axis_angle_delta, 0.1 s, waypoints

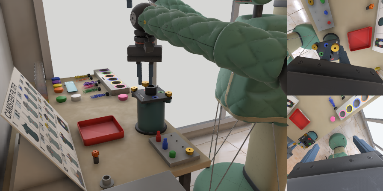R 609 -123 458, 0 0 -100, -9 -100 0, 110. L 584 269 220, -1 0 -100, 98 -20 -1, 24. Base. Camera 674 1056 481, -10 -92 -37, -99 11 -1

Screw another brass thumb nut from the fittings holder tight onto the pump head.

right position: -0.1 0.0 0.0
left position: 0.7 -0.7 -3.8; rotation: -0.01 -0.06 1.00 6.3; gripper: 1.4
base: 0.0 0.0 0.0
